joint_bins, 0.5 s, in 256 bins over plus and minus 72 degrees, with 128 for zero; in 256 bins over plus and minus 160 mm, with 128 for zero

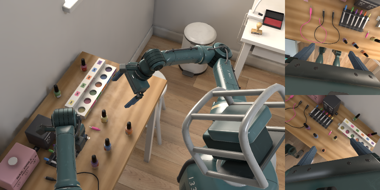R joints 78 71 -60 121 82 -78 -2, 469 -268 246, 50 21 -84, 71 -66 26, 110. L joints 104 15 -91 74 -78 96 -120, 512 40 244, 0 0 -100, 0 -100 0, 110. Torso joints 368. Base. Camera 153 468 1234, 19 -59 -78, -93 -35 5

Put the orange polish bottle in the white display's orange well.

135 120 120 124 144 94 150 255 128 128 128 128 128 128 128 255 128 128 128 128
